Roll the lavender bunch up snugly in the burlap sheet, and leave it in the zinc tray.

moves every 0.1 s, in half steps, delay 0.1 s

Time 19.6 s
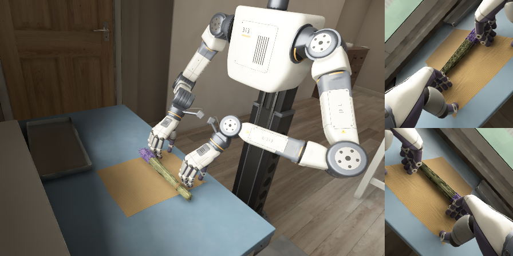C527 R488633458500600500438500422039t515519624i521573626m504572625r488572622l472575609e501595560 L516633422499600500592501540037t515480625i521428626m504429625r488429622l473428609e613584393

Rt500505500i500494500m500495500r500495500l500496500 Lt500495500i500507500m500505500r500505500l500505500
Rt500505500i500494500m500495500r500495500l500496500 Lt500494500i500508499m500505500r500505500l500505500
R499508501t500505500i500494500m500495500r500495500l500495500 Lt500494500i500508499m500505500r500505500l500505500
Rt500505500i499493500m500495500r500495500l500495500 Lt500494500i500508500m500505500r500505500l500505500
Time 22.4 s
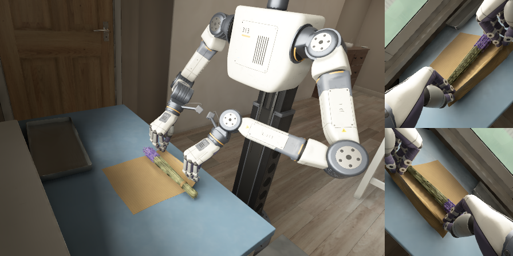C527 R486627457500600500438500422000t514539625i520550625m505550626r488547621l473549609e499594559 L514627420500600500592500540000t514459625i523450626m503450625r488453622l473451609e611582391

hold
hold
R494498500503500497500 L500498494503500497500
R489494497506500494500 L496492490504500493500
R480486491512500486500 L488486481509500486500e471482481
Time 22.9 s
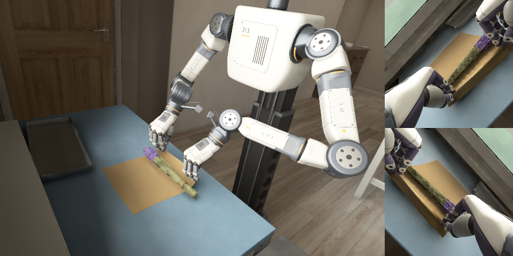C527 R485627457502600501438502422000t514539625i520550625m505550626r488547621l473549609e498594557 L514627420501600502592498540000t514459625i523450626m503450625r488453622l473451609e610582391

R472480485519500479500 L479480476516500479500
R464478480522500473500 L474478470520500472500
R461484480524500471500 L471482467523500469500
R459490478526500469500e456478429 L468488467524500468500
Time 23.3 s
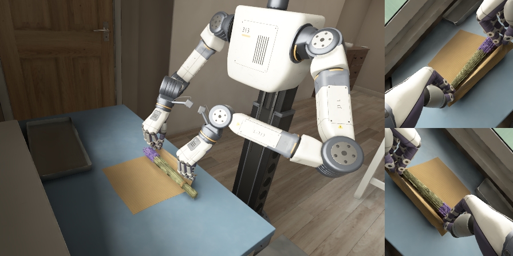C527 R481623454519597514440522423000t514539625i520550626m505550626r488547621l473549609e491592546 L510623416518597514590478539000t514459625i523449626m503449625r488453622l473451609e600578387

R459494475526500469500 L467496466524500468500
R455500471523500472500 L462500461522500471500
R451506467520500475500 L457506458519500473500
R447510465513500485500 L454508458512500483500
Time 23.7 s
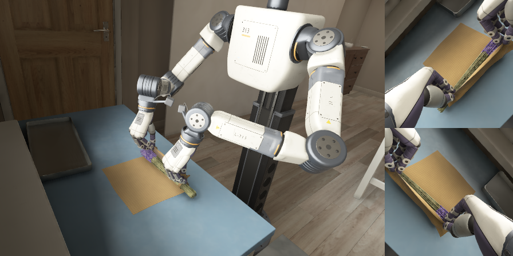C527 R474622448537589528447545428000t514539625i520550626m505549626r488547621l473549609e484587531 L502622411536589529583455533000t514459625i523449626m503449625r488453622l473451609e586575387

R445514464 L453512457
R450518468501500501500 L454514458499500501500
R452518471496500507500 L457514461494500506500
R459518478493500510500t504528487i499485493m500493496r499502501l499502501 L465512467491500508500t504472487i496516493m501506496r500498500l499498500
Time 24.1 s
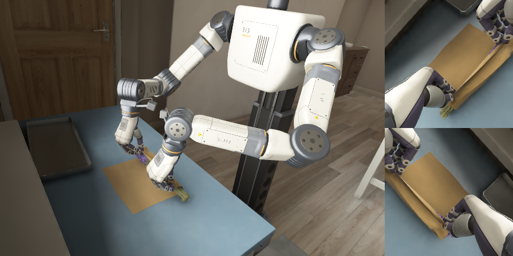C527 R464624441539588529448547429000t515539625i520550626m505549626r488547621l473549609e481583522 L493624403538588530582454533000t514459625i523449626m503449625r488453622l473451609e578573389

R469512483493500510500t502512494i500498498m499503498r499509501l497509501 L475508474491500508500t502489495i498503498m501497499r500493500l499495500
R480506488496500507500t500494499i500511499m499514500r500516501l499515501 L485502481493500507500t500508499i497489500m501489500r499481502l499484501
R486502491497500506500t499488500i499514500m499514500r500512500 L489500486t499514500i496487500m501486501r500487500
R489500494t499485501i499513499m499512500r501508499l501508499 L493500490497500503500t500517501i498486499m500487500l500491500
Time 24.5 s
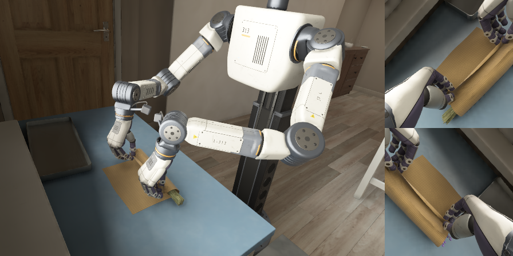C527 R459626438534590526445542427010t515536623i521560625m504561625r487561622l471562610e481582521 L489625399534590526584459535009t515464624i522441626m504440625r487438623l471438610e576573389

R493498493497500503500t500491501i500506500m500505500r500505499l501505499 L492500494t500509501i499493499m500494500r500496499l501495499
R494498494t500497500i500501500m500501500 L492500497499500504500t500503500i499499499
R496498496 L494500497m500501500
R497500497500500503500t500501500 L499500499t500499500i500501500
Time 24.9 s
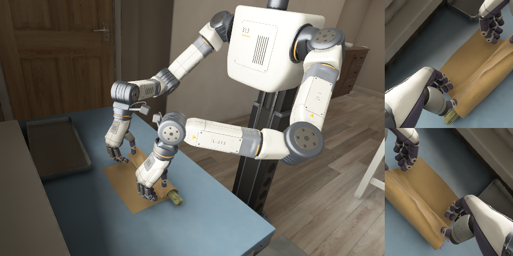C527 R458626437533591525445540427023t515528624i521566625m504566625r487566621l472567609e480582521 L487625398532591525585461535023t515472624i521434625m504434625r487434622l472433609e576573389

hold
L500500500
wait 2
R496492499497500503500 L496492499497500503500
R490482496493500507500 L492484494493500507500
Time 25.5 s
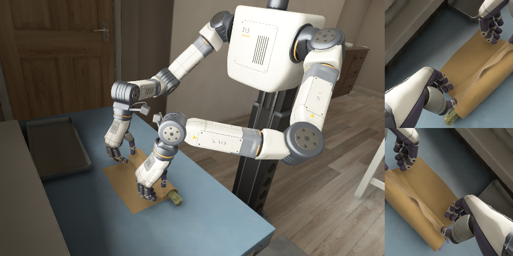C527 R458626437532591525444540427022t515528624i521566625m504566625r487566621l472567609e481582521 L487625398532591525585461535022t515472624i521435625m504435625r487434622l472433609e576572389

R480468503487500515500 L489474494488500517500
R470462515484500521500t500493500i500506500m500507500r500507500l500507500 L492470500486500522500
R458464543483500522500t500481500i500518500m500518500r500519500l499519500 L498474513483498528500
R450468569484500521500t500481500i500518500m500518500l500516501 L504480524483496531500
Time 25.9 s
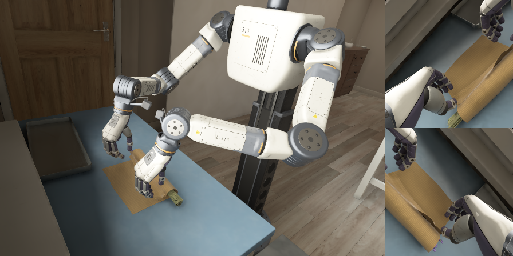C527 R453620438522596517441527424030t515524624i521569625m504570625r487570621l472572609e479582528 L485621397521596517589474538022t515472624i521435625m504435625r487434622l472433609e580573388

R444472585484500518500r500511500l501509500 L512492536485496534500e557522501
R442474593484500518500t500495500r500504500l501503500 L515496541485496534500e558526505
R445478593487500518500l501503499 L519500543485496534500e558530514
R449480586488500517500 L518500544485496534500e555534522
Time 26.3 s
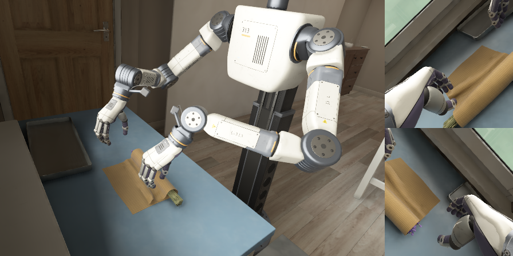C527 R441614454508599506438510422062t515508624i521585625m504585625r487585621l472586610e478582549 L486619404498600507591499542022t515472624i521435625m504435625r487434622l472433609e591578389

R461484566490500513500l500501500 L519500546487496535500e555536528
R473490543493500507500 L519500546487496535500
R487496521 L516500543485496534500
L516502543485496534500
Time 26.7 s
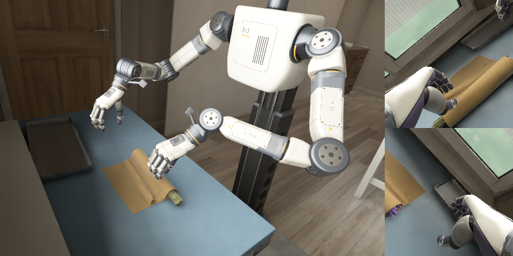C527 R434611466501600500438500422062t515508624i521585625m504585625r487586621l472588609e479579560 L489618412474597497587525544022t515472624i521435625m504435625r487434622l472433609e602586395

L515500541487496532500
L515500536487496530500
L510500527491496523500
L507502518494498514500
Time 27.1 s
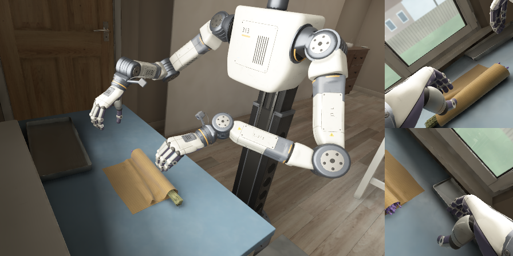C527 R434611466501600500438501422062t515508624i521585625m504585625r487586621l472588609e479579560 L492618420455588488578546543022t515472624i521435625m504435625r487434622l472433609e610592404

L503500509496500507500
hold
hold
L500502500
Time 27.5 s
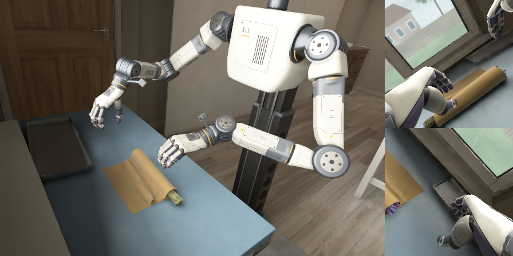C527 R434611466501600500438501422062t515508624i521585625m504585625r487586621l472588609e479579560 L492618421451586486576551542022t515472624i521435625m504435625r487434622l472433609e612593406

hold
Lt504498500i500496501m500499501
Lt527486497i501477501m500487504r500495501l500499500
Lt546468485i503449492m500464504r499473502l496488500
Lt544452469i504439480m500436492r497444493l492471495
Lt519445458i504453476m500430474r496435478l490458485
